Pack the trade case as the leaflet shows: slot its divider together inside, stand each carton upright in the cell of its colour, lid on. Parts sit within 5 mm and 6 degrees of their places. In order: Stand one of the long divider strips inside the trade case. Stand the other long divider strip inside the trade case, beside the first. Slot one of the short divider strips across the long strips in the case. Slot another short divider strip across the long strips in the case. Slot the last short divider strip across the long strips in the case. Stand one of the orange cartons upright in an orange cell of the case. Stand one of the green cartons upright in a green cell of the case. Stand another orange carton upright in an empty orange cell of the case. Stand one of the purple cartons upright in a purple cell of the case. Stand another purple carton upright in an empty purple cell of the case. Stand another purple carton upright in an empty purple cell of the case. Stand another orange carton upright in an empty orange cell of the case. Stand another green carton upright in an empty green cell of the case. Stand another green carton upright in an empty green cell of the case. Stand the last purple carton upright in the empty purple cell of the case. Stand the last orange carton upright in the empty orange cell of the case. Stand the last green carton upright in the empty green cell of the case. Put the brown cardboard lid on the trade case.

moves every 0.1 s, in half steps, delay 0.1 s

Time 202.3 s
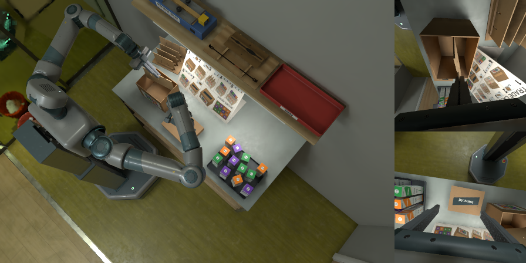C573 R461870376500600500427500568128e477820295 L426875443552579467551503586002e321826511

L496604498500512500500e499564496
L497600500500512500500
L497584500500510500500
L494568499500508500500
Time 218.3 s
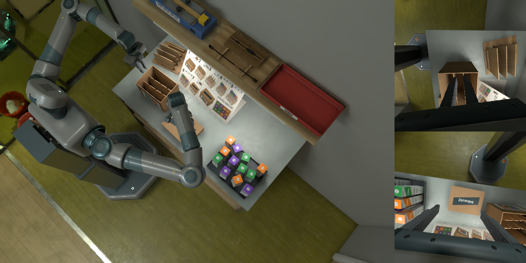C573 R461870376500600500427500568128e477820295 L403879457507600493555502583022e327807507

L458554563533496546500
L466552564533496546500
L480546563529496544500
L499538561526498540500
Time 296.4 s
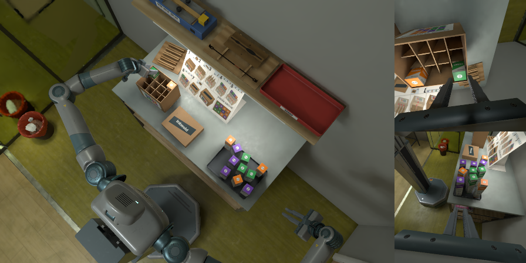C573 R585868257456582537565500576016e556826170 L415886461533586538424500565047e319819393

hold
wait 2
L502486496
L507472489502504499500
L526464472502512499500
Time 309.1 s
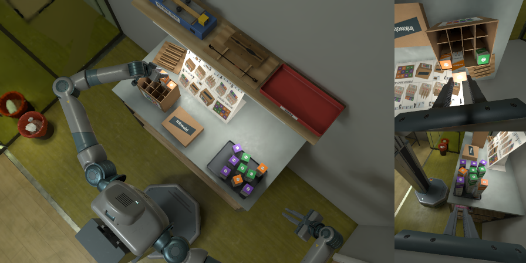C573 R585868257456582537565500576016e556826170 L434872446534586537424501565041e329809397

L496568498
L496552498
L498536497
L499518498
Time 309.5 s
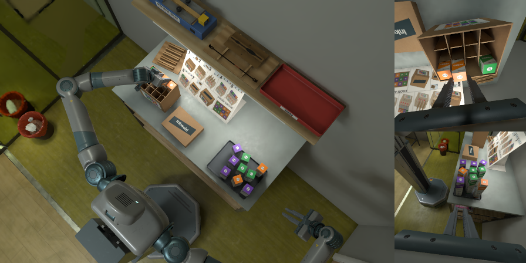C573 R585868257456582537565500576016e556826170 L434885446533587538424500565041e330814398

L499506498500500500507
hold
hold
hold
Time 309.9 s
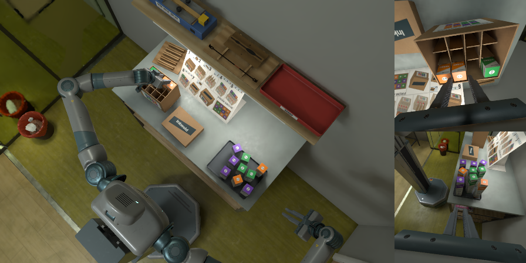C573 R585868257456582537565500576016e556826170 L434887445533586538424501565048e331815398

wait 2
L499484498500502500500
L501470492e502484499
L515462471500510500500
L533464444500518500500
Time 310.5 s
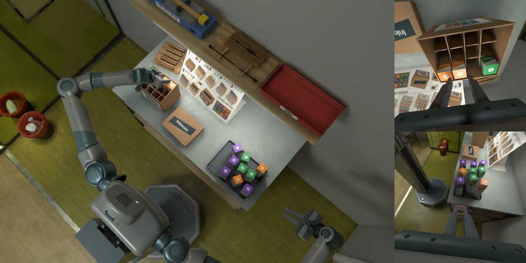C573 R585868257456582537565500576016e556826170 L435884445533586538425501566048e330814398

L552470417500526500500
L564472397500532500500e533480510
L570474385500536500500e541474511
L570476382500538500500e547474512
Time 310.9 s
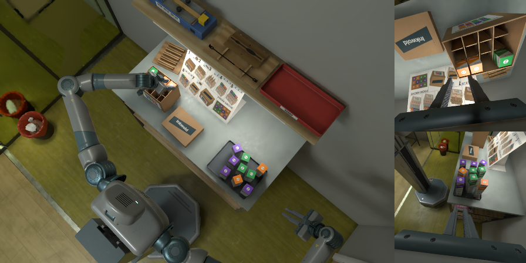C573 R585868257456582537565500576016e556826170 L445879430539586532437500577048e333811399

L572480381500538500500e551476514
L572482381499538498500e561476513
L572484381497538500500
L569484380498538501503
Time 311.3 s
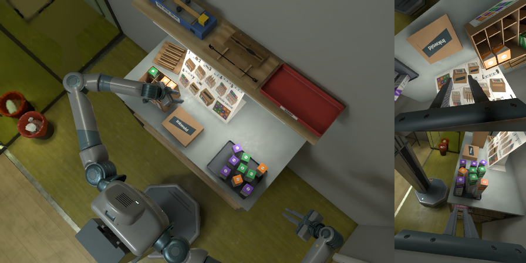C573 R585868257456582537565500576016e556825170 L458875408545586522457500590048e342806401

L569486380500538500500
L569490380499538498500e583478509
L571496379499538498503e587478508
L569500380499538498500e595480505
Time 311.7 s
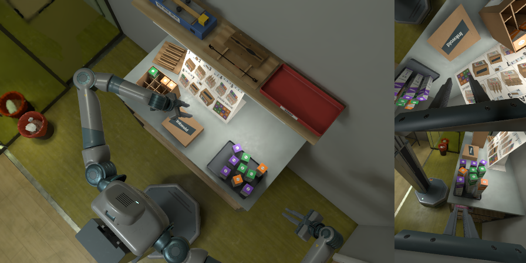C573 R585868257456582537565500576016e556825170 L471873387549587511479500598054e356802403

L569504380500540500500e604490503
L568508382500538500500e604490500
L568510382499538498500e608494495
L568512382499538498500
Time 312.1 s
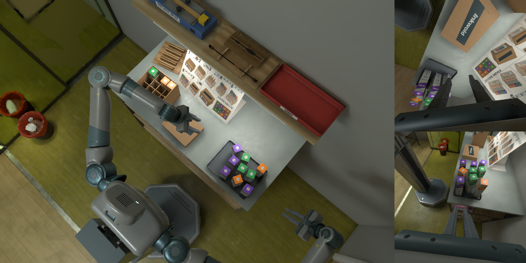C573 R585868256456582537565500576016e556826170 L485874365550587499503499600054e374798403

L568510382499538498500
L566510380499538498500
L566512380499538498500e618506472
L566514380499538498500e618508466
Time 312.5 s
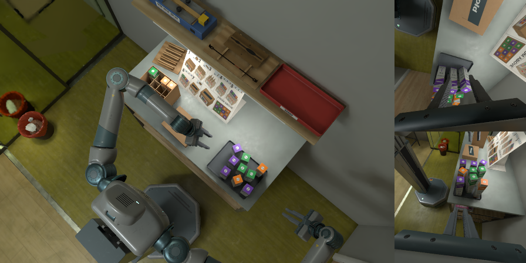C573 R585868256456582537565500576016e556825170 L498877343548587487527500596054e395798401

L566514383500536500500e618508459
L564516384500536500500e615518456
L561518389499536498500e607526455
L555518399499532498500e597530455
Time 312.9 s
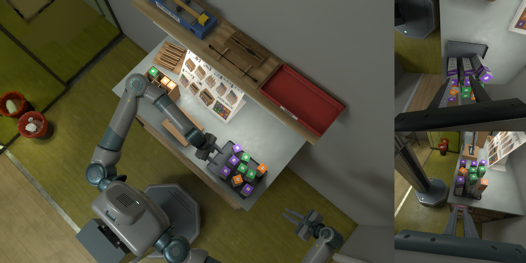C573 R585868256456582537565500576016e556826170 L510880322543587476548500588054e416799394

L543518421499524498500e575526462
L527516446499516498500
L511510471499510498500
hold
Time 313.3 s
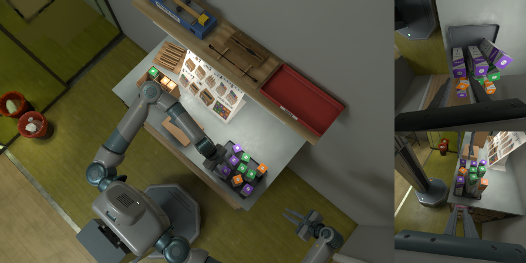C573 R585868256456582537565500576016e556826170 L518883308539587469561500580054e431803386

hold
L497498500
hold
L497500500
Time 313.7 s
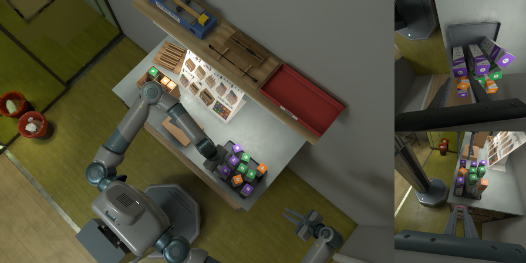C573 R585868257456582537565500576016e555826170 L518884308539586469562500579054e432804386

L498510504
L496522508502498499500
L496530508
L495530504
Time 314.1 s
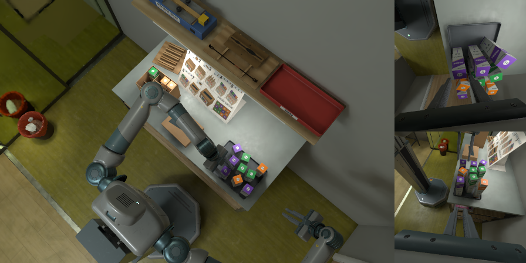C573 R585868256456582537565500576016e555826170 L518886309540586469561500579054e432806386

L497520500
hold
hold
L497498500500500500484
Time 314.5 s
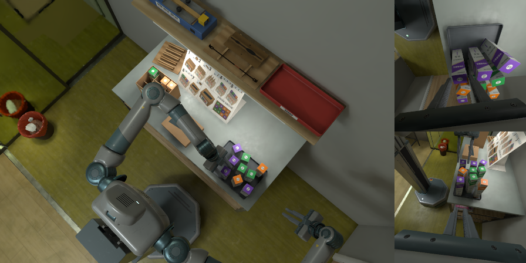C573 R585868256456582537565500576016e555826170 L518890309540586470561500579054e433808386

hold
hold
hold
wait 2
L497486500
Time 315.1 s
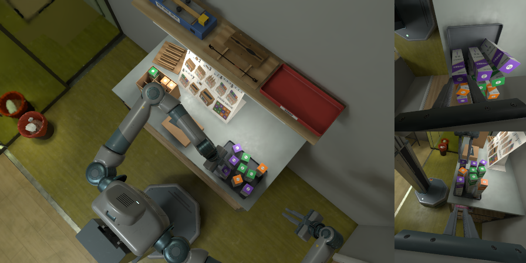C573 R585868256456582537565500576016e555826170 L518890309540587470561500579041e433808386

L496470501
L492450503e490470500
L486438511500498500500e481458502
L469428529500490500500
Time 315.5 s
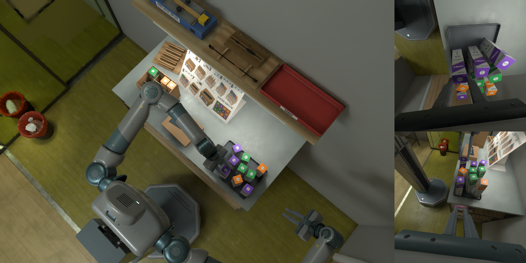C573 R585868257456582537565500576016e555826170 L518884309540587470561500579041e432806387

L452422550500484500500
L439422568500478500500
L433426580500476500500
L429434588500472500500e395454531
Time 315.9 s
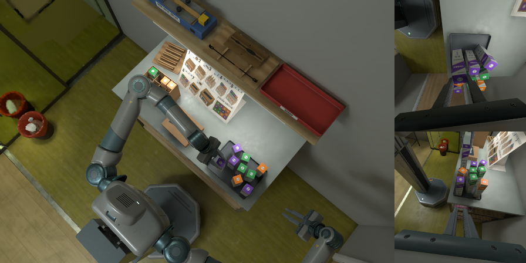C573 R585868256456582537565500576016e555826170 L510871319543587474552500585041e421796391

L428442594500470500500
L429450598500470500500
L429456601500470500500
L430462605500468500500e391490519
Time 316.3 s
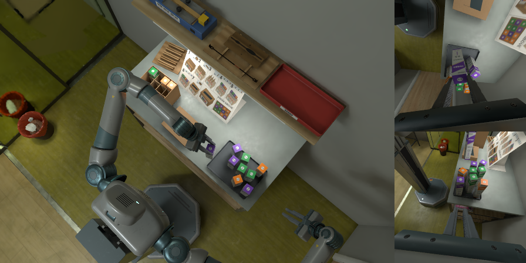C573 R585868256456582538565500576016e556826170 L498861336547586482536500593041e400789396

L429466608501468502500e391490513
L429470608501466502500e396496510
L432470608501466502500e397500507
L432470608500466500500e401506503
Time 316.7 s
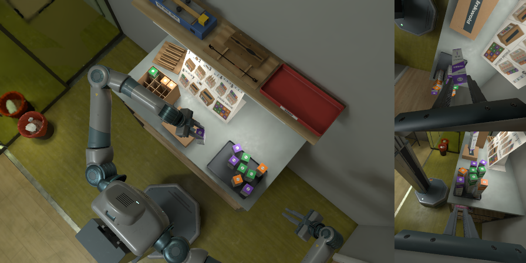C573 R585868256456582537565500576016e556826170 L485855355550587492516500599041e379787400

L433468610500468500500e404512501
L432468611500468500500e409512497
L431464610500468500500e415510492
L431460607501466502500e424508490
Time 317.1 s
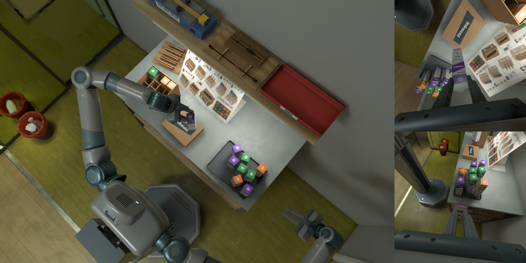C573 R585868256456582537565500576016e556825170 L473849376550586502495500600041e360789400

L431456607501466502500e430508488
L431458607501466502500e435508488
L431462607500468500500e437512488
L429470608500468500500e446516489
